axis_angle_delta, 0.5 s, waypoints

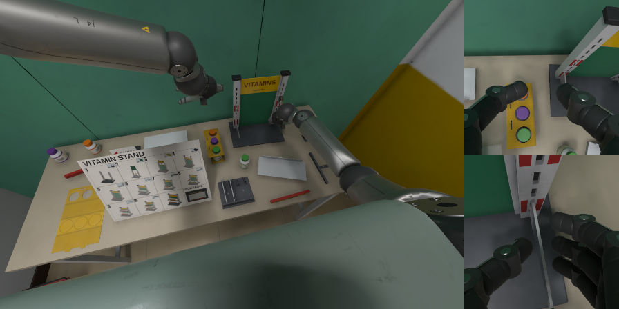R 706 -405 97, 55 -24 -80, -18 -97 17, 16, tips 0 -17 145, 23 16 146, 0 16 147, -23 16 146. L 664 -53 372, 68 -19 -70, -15 -98 12, 25, tips 0 22 145, 23 -102 129, 0 -20 147, -23 -102 129. Base. Camera 124 -18 786, 52 -12 -84, -23 -97 0

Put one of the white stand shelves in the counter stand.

right position: -0.8 0.1 2.0; rotation: 0.13 0.55 0.82 0.6; gripper: 1.5; thumb: 0.0 0.0 -0.1; index: 0.0 0.0 0.0; middle: 0.0 0.0 0.0; ring: 0.0 0.0 0.0
left position: 0.0 0.0 -0.1; thumb: 0.0 0.0 0.0; index: 0.0 0.0 0.0; middle: 0.0 0.0 0.0; ring: 0.0 0.1 0.1
base: 0.1 -0.1 0.0
